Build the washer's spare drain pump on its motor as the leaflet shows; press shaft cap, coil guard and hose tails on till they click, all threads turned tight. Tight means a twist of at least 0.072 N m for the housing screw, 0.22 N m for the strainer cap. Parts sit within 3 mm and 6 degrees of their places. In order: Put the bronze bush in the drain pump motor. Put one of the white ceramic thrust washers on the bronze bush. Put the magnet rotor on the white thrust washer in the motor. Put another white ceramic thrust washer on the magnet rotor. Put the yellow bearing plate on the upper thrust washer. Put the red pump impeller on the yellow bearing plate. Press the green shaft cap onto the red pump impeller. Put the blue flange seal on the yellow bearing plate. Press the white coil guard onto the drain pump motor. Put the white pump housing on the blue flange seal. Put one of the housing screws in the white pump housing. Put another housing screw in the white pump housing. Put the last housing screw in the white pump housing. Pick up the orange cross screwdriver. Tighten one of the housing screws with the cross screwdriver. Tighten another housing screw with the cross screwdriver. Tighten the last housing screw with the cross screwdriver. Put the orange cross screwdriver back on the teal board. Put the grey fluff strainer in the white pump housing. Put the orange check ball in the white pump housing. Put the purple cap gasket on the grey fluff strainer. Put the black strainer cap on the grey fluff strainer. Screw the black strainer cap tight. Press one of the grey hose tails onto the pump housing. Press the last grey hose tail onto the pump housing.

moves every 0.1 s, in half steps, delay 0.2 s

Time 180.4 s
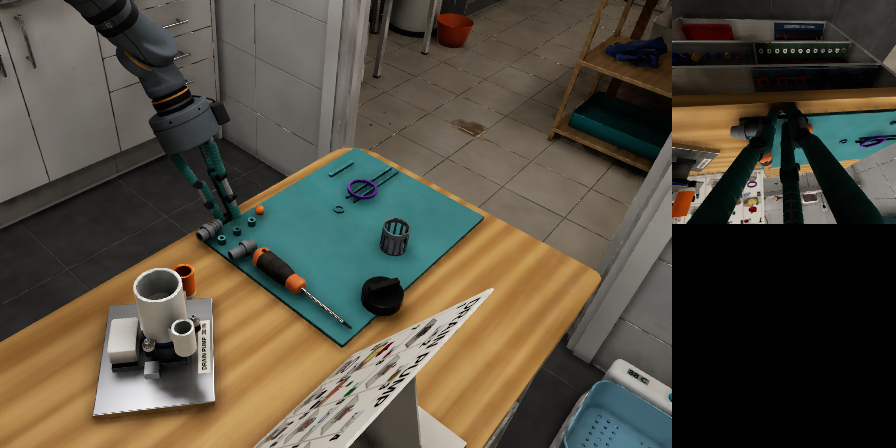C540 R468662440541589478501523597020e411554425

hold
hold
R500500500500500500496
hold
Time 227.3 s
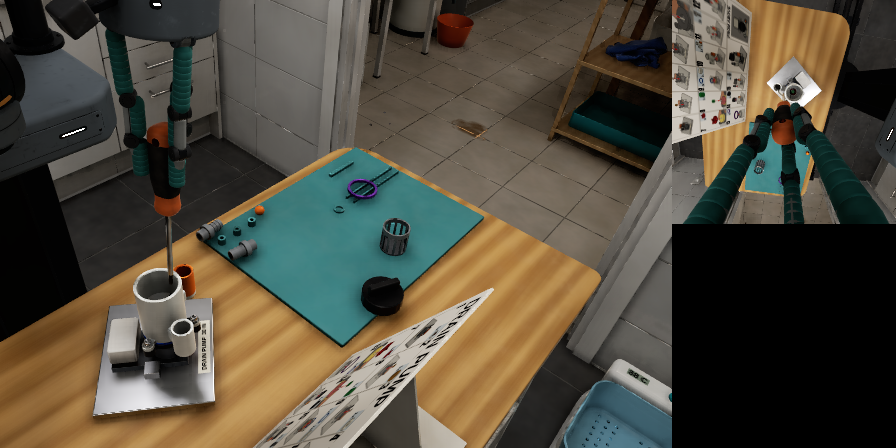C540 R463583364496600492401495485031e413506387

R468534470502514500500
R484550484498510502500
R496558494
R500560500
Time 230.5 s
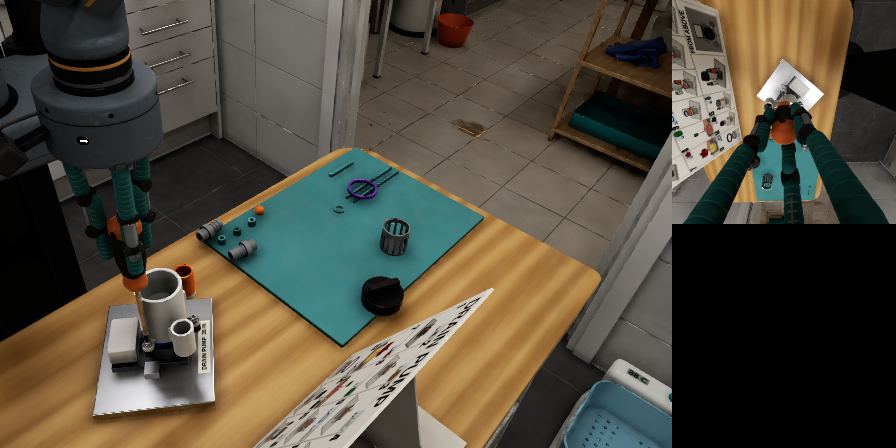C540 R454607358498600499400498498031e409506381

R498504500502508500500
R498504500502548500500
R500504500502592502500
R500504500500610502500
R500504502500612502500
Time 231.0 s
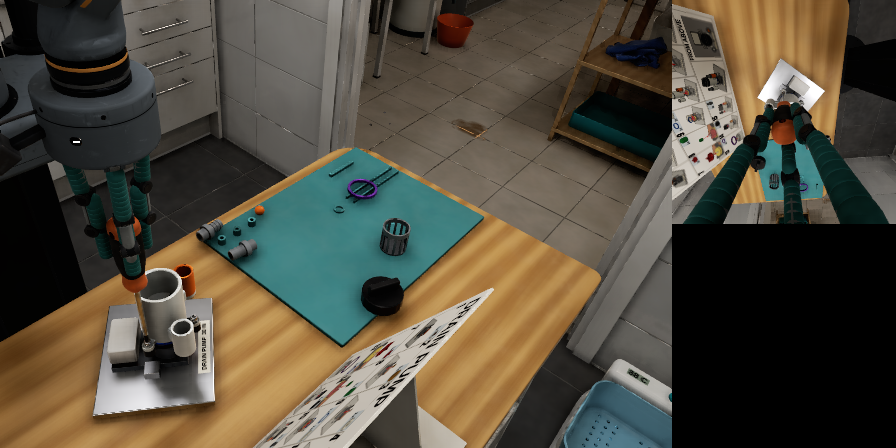C540 R454607358499600500401499513031e409506381

R498504500502614500500
R498504500502614500500
R498502500502612502500
R500502502502614502500
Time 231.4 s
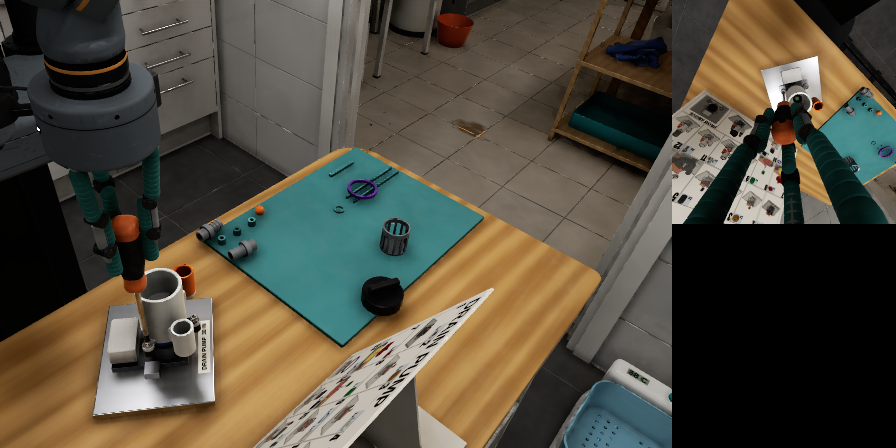C540 R454607357499600501445499584031e410506383

R500502502502614502500
R500502502500612500500
R498502502500614500500
R500502502502612500500
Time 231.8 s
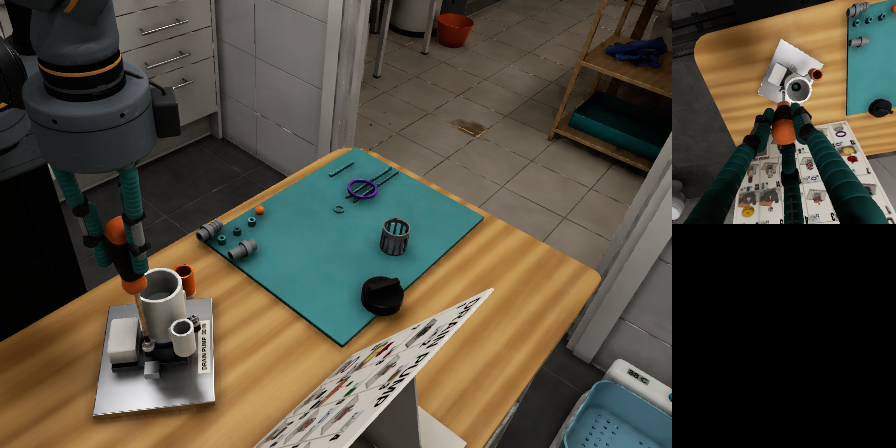C540 R454607357500600502528498596031e412506387

R500502502502612500500
R500502502502612500500
R500502502500614500500
R502502502500612500500
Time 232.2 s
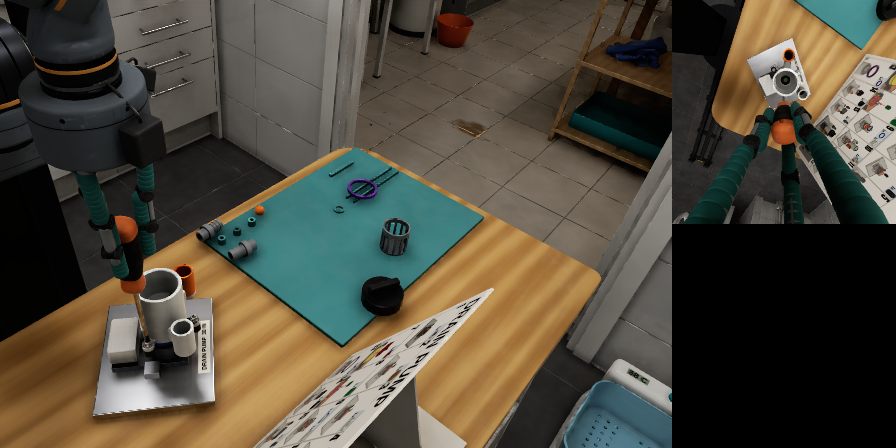C540 R454607358501600501591499541031e414506391

R502502502500612500500
R502502502502614500500
R502502500500614500500
R502502502500612500500
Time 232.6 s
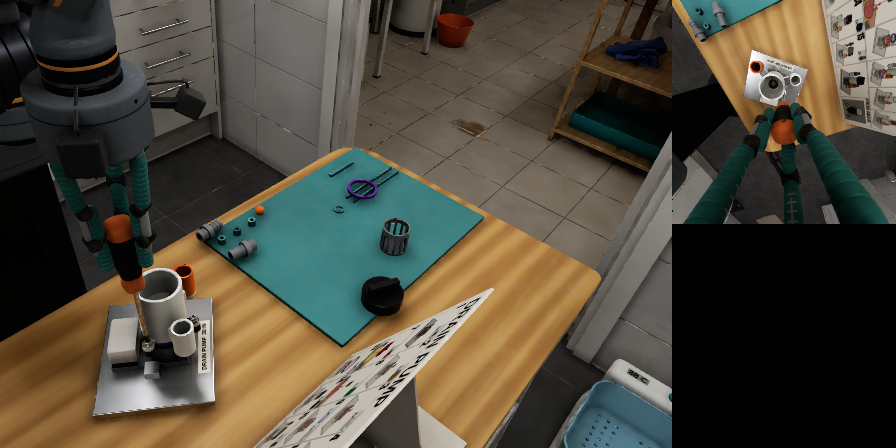C540 R454607358501600499590498457031e417506396

R502502500500612500500
R502502500500604500500
R502502500500564500500
R500502500500522500500
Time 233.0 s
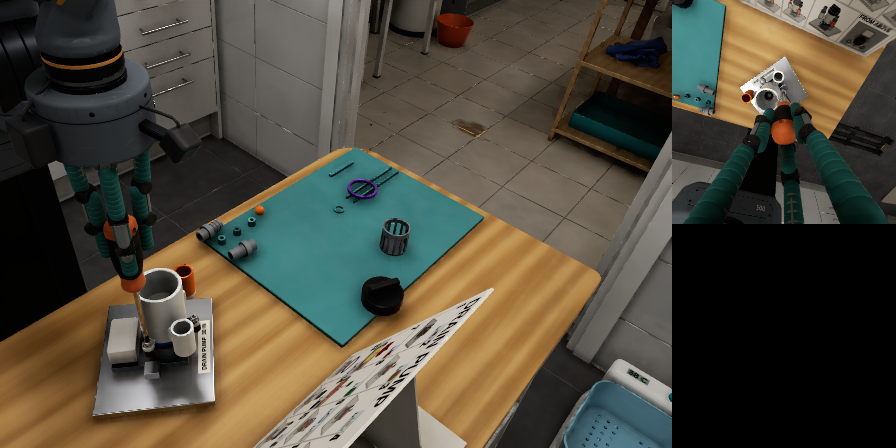C540 R454607358500600498526498403031e421506400

hold
hold
R500502500500546500500
R500504500500586500500
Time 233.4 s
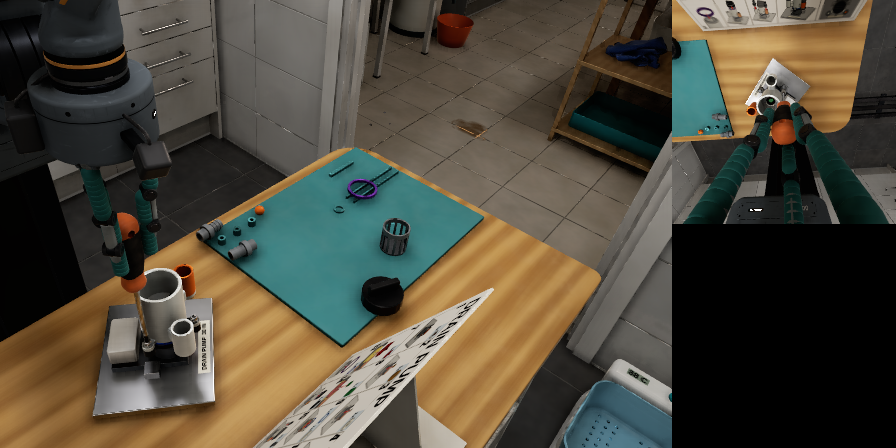C540 R454607358500600498496498400031e422506401

R502504500500560500500
R502504500500520500500
hold
R500504498502500500500
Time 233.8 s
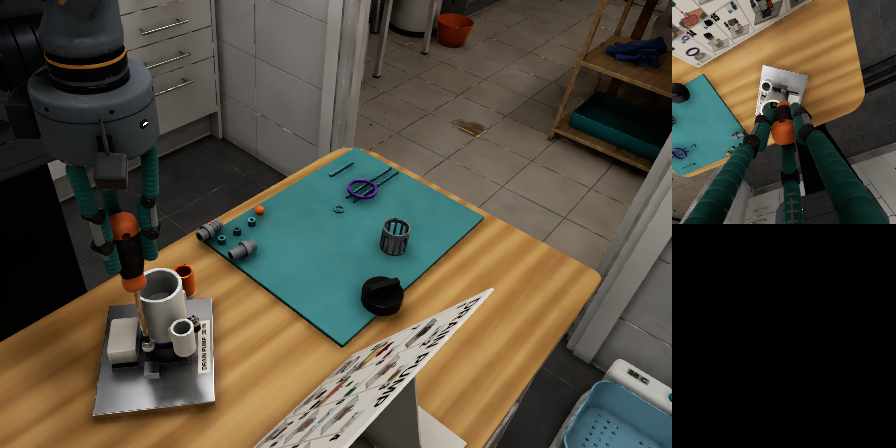C540 R454607358499600498457498410031e423506402

hold
R500504500
R500502500
R500494500
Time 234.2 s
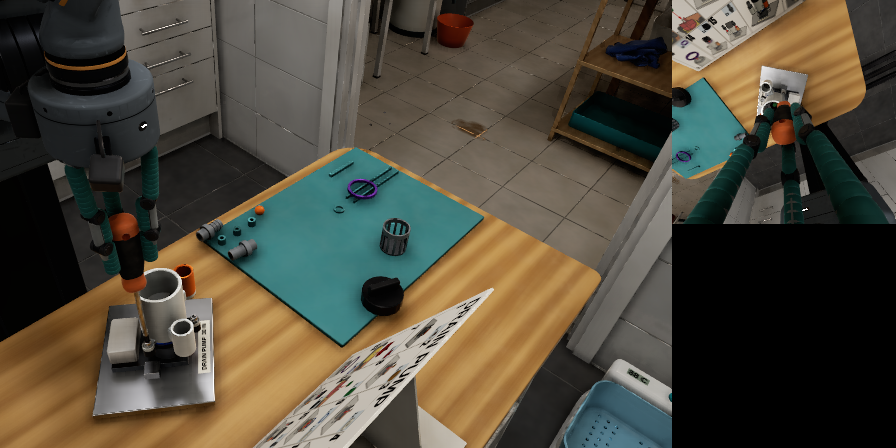C540 R454607358499600498455498411031e424506401

R500486500500490500500
R500488500500450500500
R498494500500408500500
R498500500500390500500
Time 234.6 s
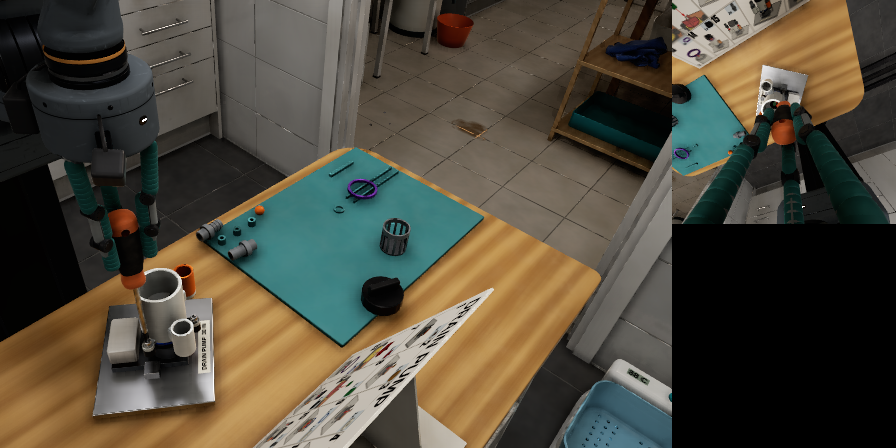C540 R454606358499600498463498407031e423506402

R498500500500388500500
R498500500500388498500
R500500498502388498500
R500500498502386500500
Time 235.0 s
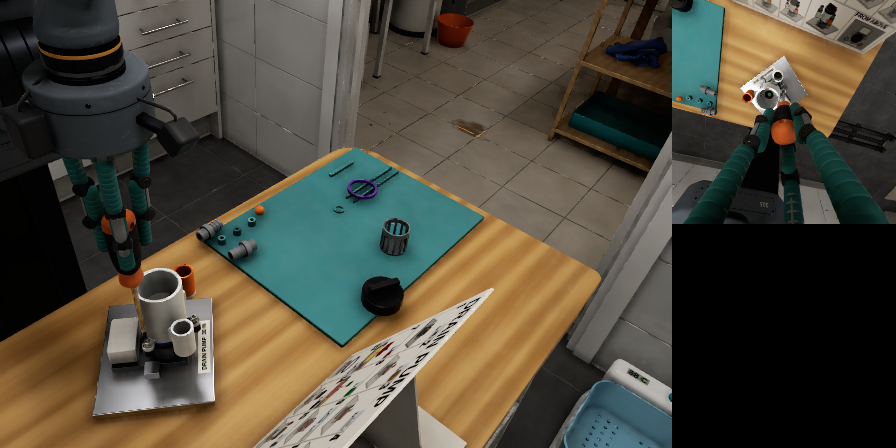C540 R453605358500600498543498410031e420506401

R500500498500386500500
R498500498500386498500
R498498498500388498500
R500498498502388500500
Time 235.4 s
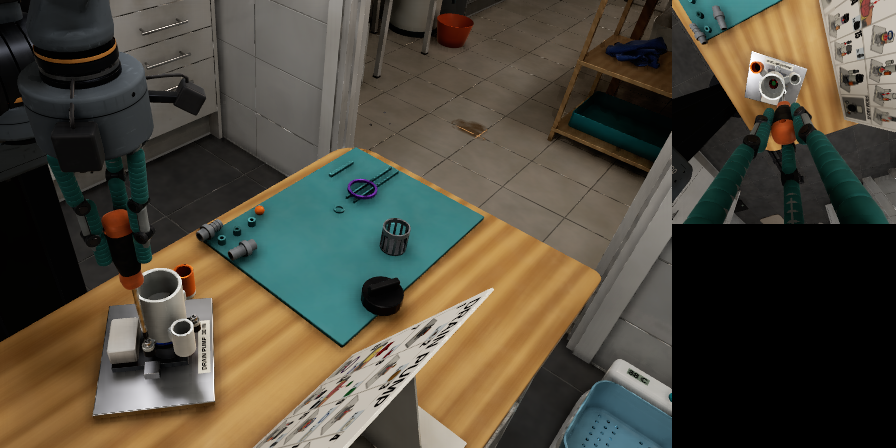C540 R453606358501600499597498475031e416506397

R502500500502386500500
R502500500500388500500
R500500500500386498500
R500500500500386500500
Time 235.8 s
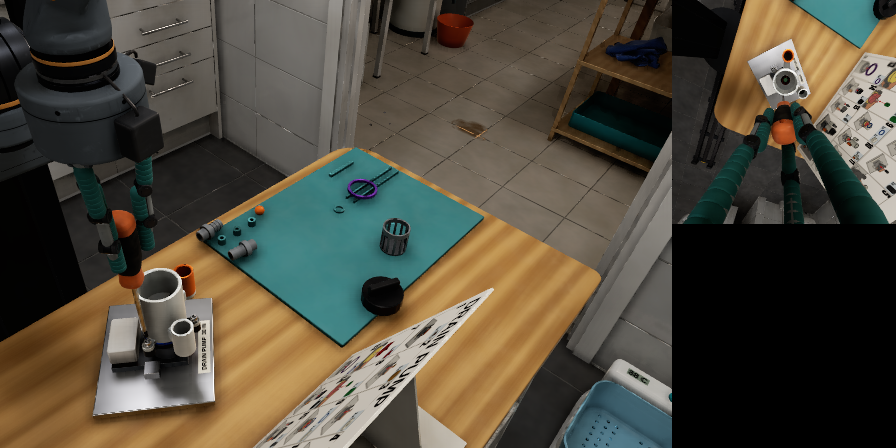C540 R454605358501600501582498558031e413506392

R502500498500388500500
R504500498502388500500
R502500500502388500500
R500500502500386498500
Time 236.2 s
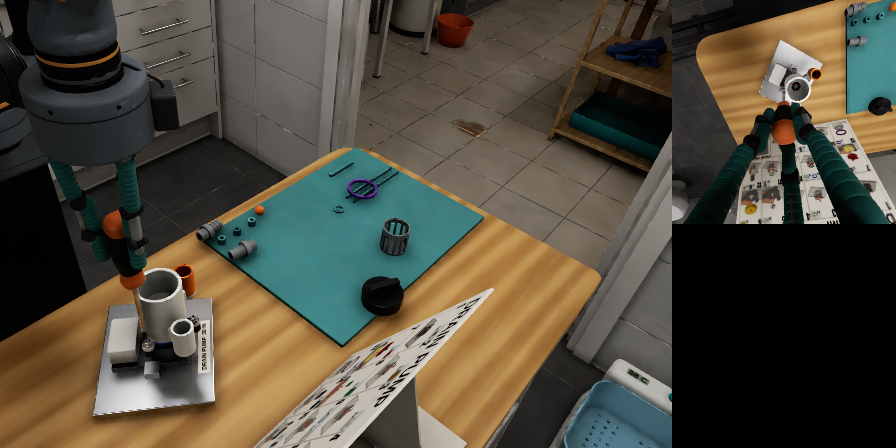C540 R454605357500600502509498600031e411506387

R500500502500386498500
R500498502500386500500
R502500502500396500500
R502508502500436500500
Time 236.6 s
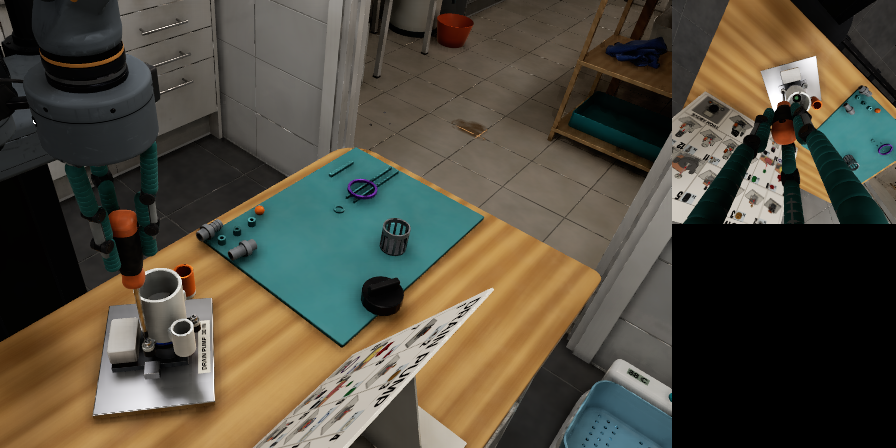C540 R454605358498600501429498571031e409506384

R500516500500486500500
R498512498500546500500
R498504500502592500500
R498502500502612500500
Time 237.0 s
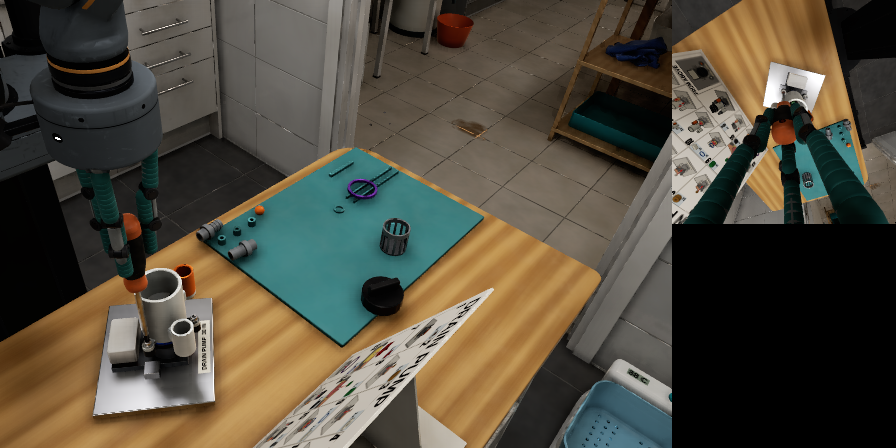C540 R454607358498600500410498544031e410506382

R500502500502614500500
R500502500502616502500
R500502500500616502500
R498502500500614500500
